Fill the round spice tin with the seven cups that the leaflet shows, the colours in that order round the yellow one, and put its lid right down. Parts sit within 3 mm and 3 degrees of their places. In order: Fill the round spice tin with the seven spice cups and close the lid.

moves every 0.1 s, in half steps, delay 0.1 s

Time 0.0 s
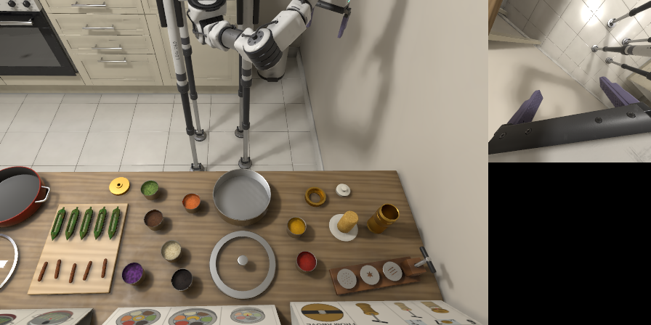C556 R573649491500600495417503556110e518629435

hold
B505500500
B517501500
B533502500
B548504500
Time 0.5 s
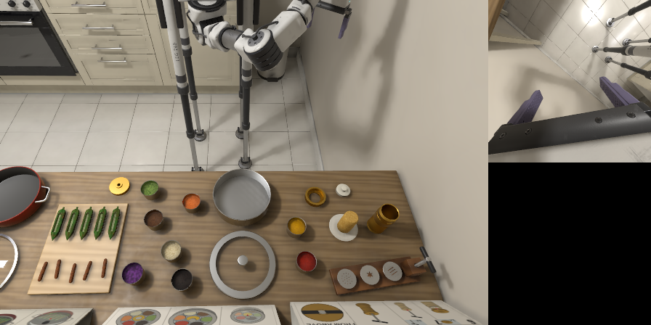C556 R574649485501600494417504556110e518629429

B557504500
B559504500
B553504501
B541503501
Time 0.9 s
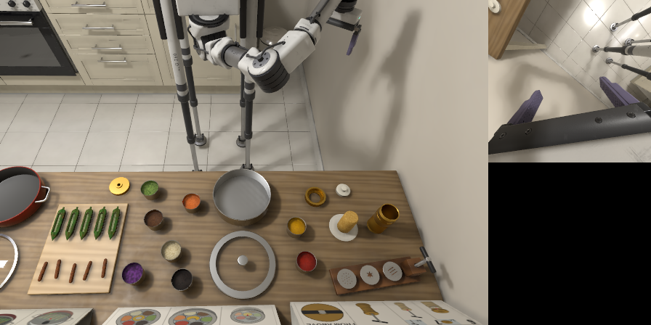C556 R577649462501600495417503556110e522629406

B525502500
hold
hold
hold
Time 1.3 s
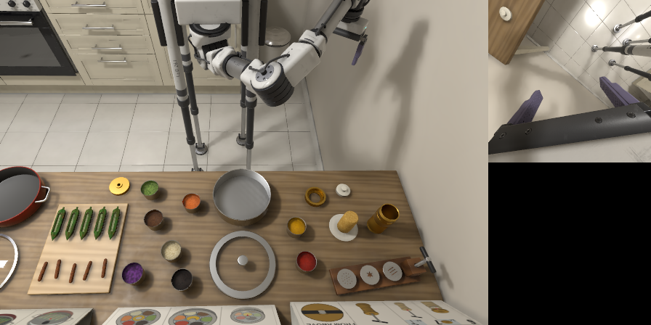C556 R578649456501600495417503556110e523629400

hold
hold
hold
hold
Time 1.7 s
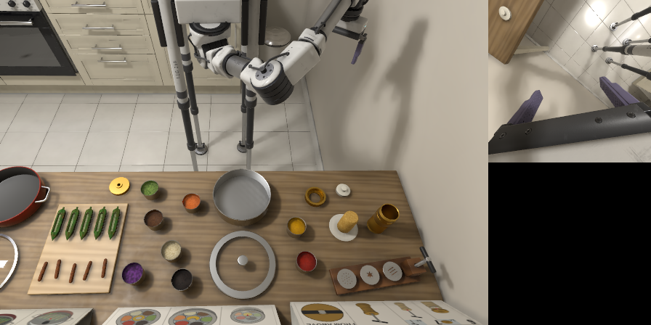C556 R578649456501600495417503556110e523629400

R498502488500498500460e488496494
R494506474499494498460e472490487
R488512446497490500460e444482475
R483516424494486499500e422474470
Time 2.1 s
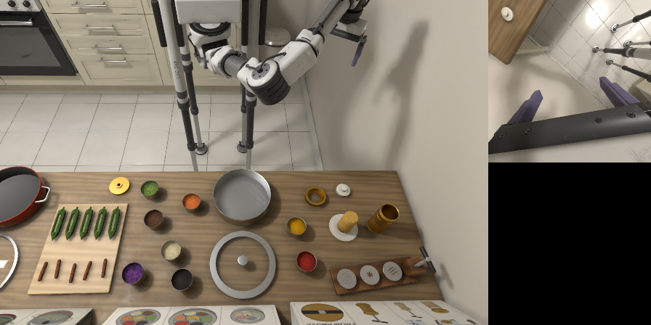C556 R577650451501600494415504553110e517627397

R481520405494484499500e405472468
R479524397493480498500e405488468
R475524392493480498500e408490474
R475524392492480499460e417504476
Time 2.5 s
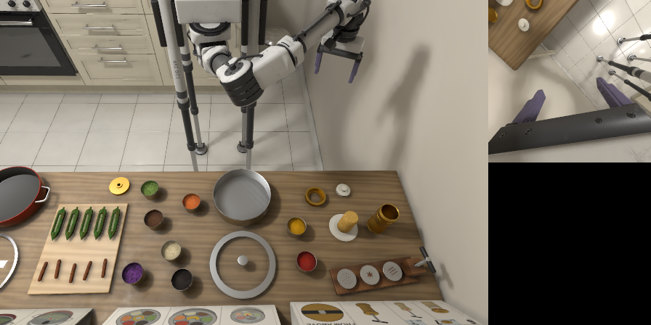C556 R573655431503599490409507541084e498624391

R477524391493480501460e430520476
R478526392493480501460e432518482
R478524392492480499460e428502490
R477524393492480499460e434508491
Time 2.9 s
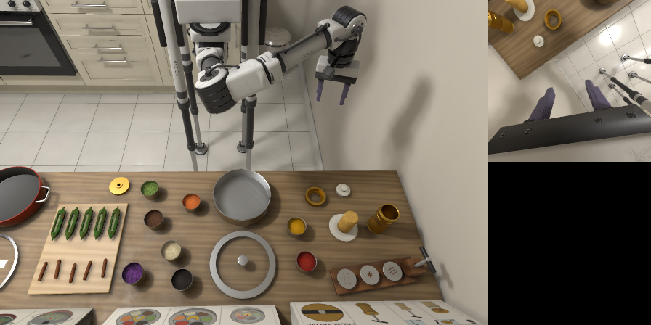C556 R568660409505599486404509528044e484626388

R477524393493480501470e444524488
R477526391493480501500e453532489
R477526391491480502500e455528492
R477524393490480500500
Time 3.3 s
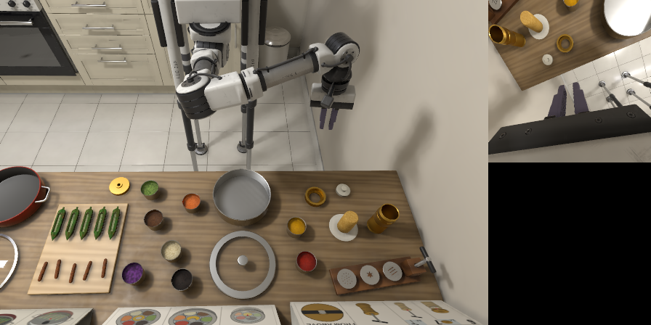C556 R563665387507598482401509513014e473632386

R477524393490480500500
R478526392491482502500
R478526392491482502500e475520497
R477524393491480502500e476516499
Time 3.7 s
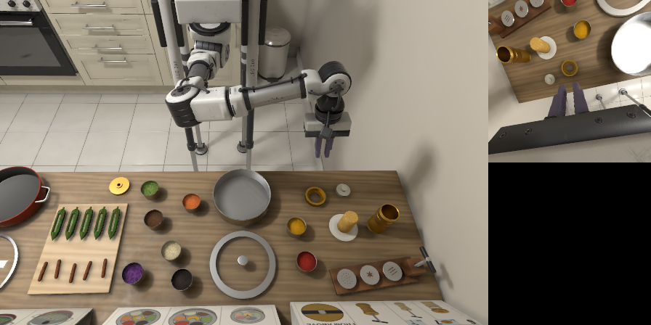C556 R558670365509597478400509499014e467638385

R477524393491480502500e479516499
R477526393491480502500
R478528392491480502500
R478528392490480503500
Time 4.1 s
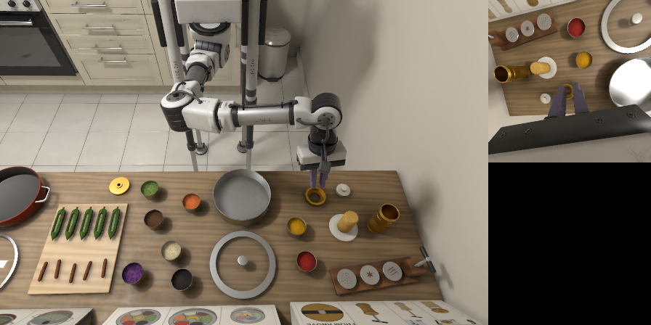C556 R553675344511596474401507485014e464642384

R478532395490482503500
R480538398490482503500
R481548402491480502500
R482556410491480502500
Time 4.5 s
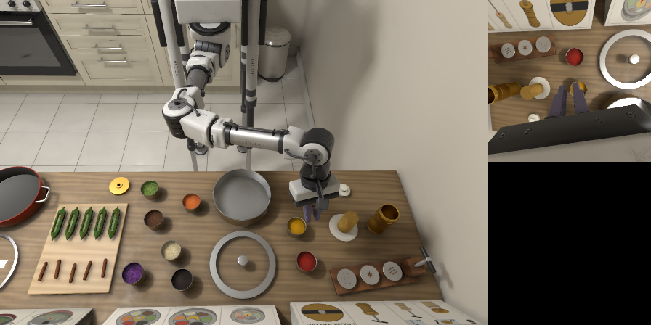C556 R548683323513594470404504471014e465648383

R486560427491484502500
R493560449491486502500
R497550474494490502500
R500534490496494501500
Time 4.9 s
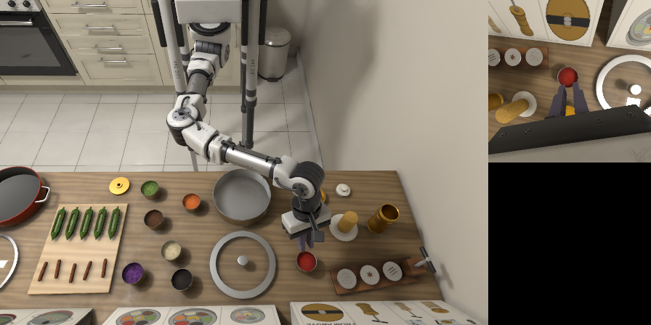C556 R546694311515593466408501462014e466654383

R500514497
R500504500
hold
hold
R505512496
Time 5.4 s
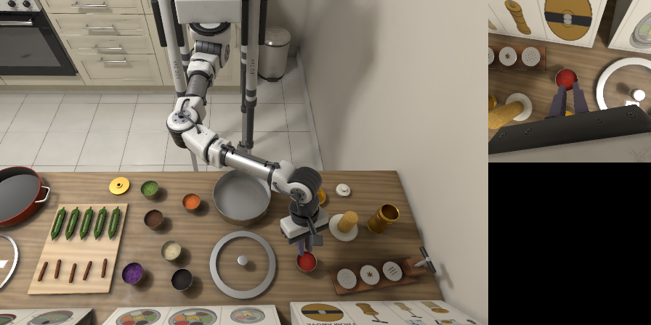C556 R546696311515593466408500461014e465656383

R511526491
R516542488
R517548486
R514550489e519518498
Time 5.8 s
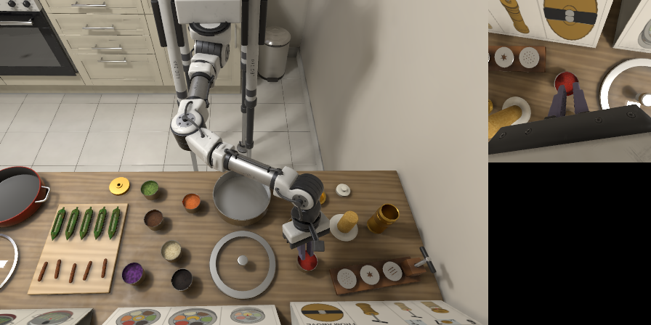C556 R548703309515593466408500461014e469659382

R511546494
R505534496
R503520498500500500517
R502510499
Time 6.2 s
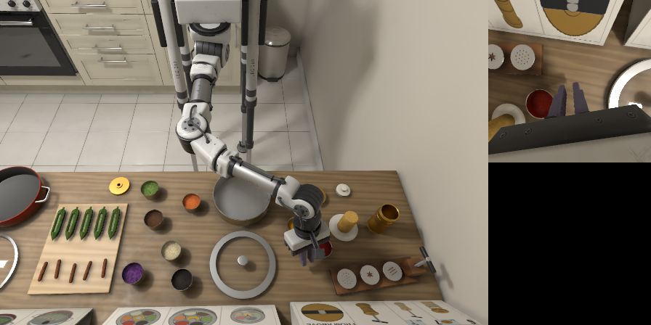C556 R550710307515593466408500461014e470662382

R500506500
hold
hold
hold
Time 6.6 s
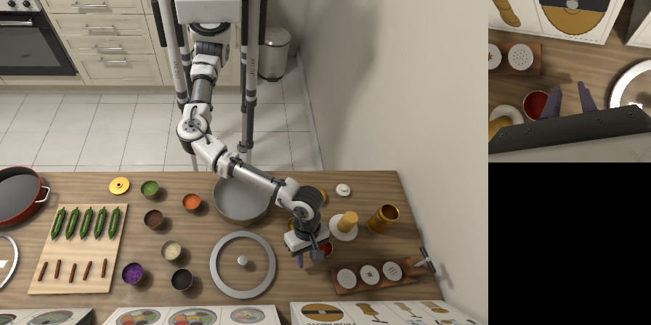C556 R550711307515593466408500461031e470663382

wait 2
R500490500500500500483
R501478502
R504458505500498500500
R510446513500496500500
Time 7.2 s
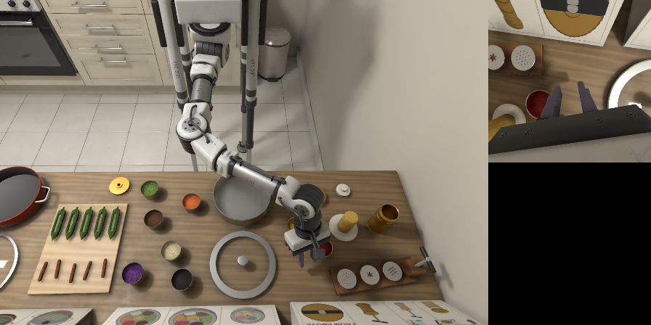C556 R550707308515593466408500460027e470661382

R526452533500490500500
R542470553500488500500e503482498
R546490558500488500500e504490499
R540502550500490500500
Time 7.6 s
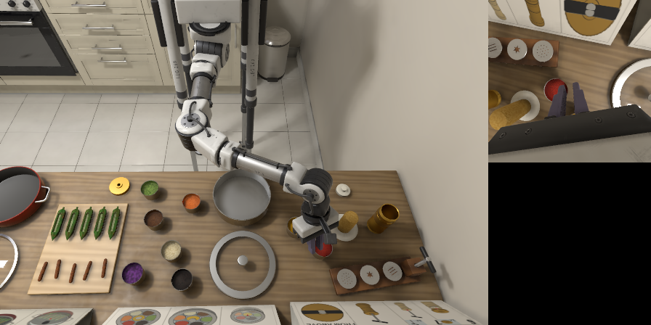C556 R557700317517593467411500454014e471657382

R525512534
R514514517500496500500
R505510506
hold
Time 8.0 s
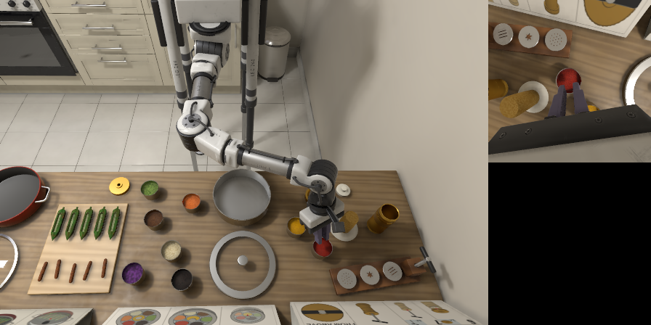C556 R560702321518593467413500451014e471658382

hold
hold
R502510493
R507522487
R510534484
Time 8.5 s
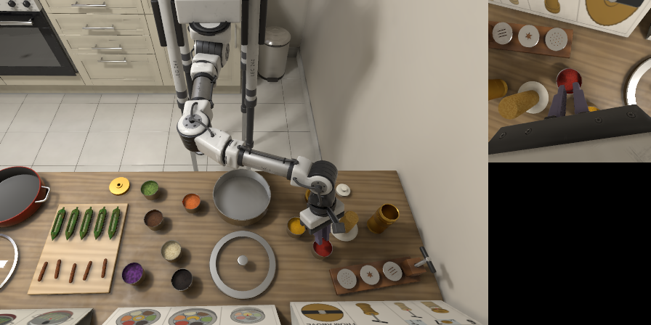C556 R561704320518593467413500451014e472660382

R509536485
R505530491
R503520495500500500517
R502510499
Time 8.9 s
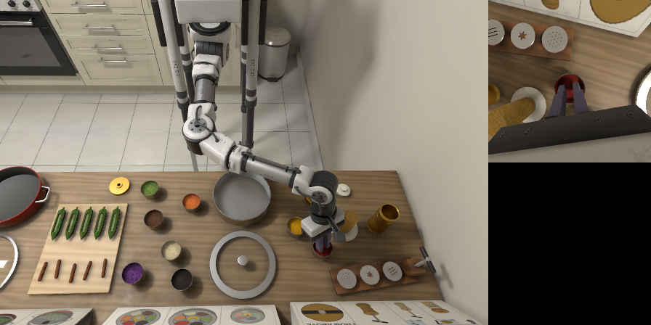C556 R563710318518593467413500451014e475663382

R499504498
hold
hold
R500502500
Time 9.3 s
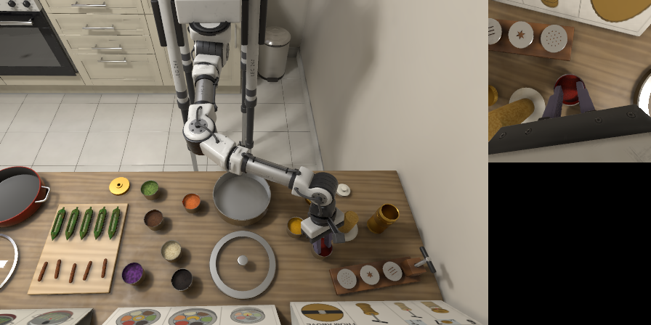C556 R562711318518593467413500451027e475663382

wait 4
R500490500
R500474500
R500446500e503466498
R494428502500502500500
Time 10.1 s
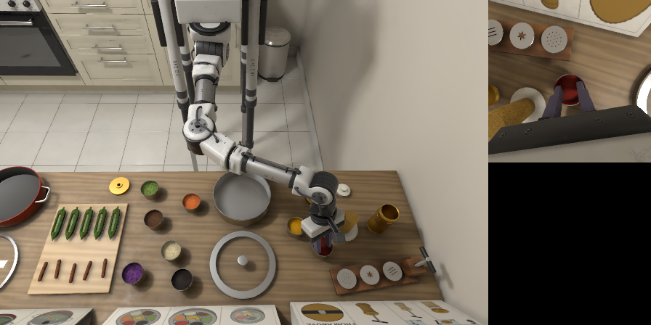C556 R562708318518593467413500451027e475660382

R469422512500506500500
R440432525500510500500
R416452536500512500500
R404472540500514500500e406484513
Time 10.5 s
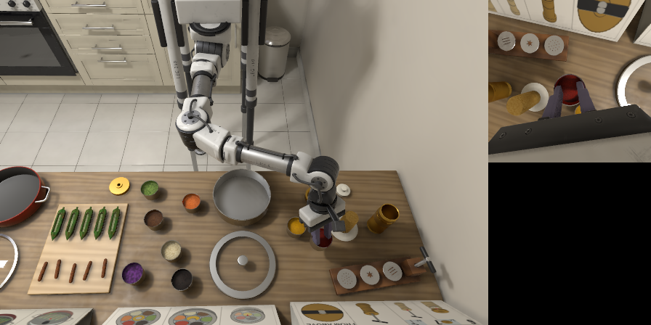C556 R555694321517593466411500455028e465654383

R400488541500516500500
R398496543500516500500
R398498543502516499500
R397500544503518500500e408504535
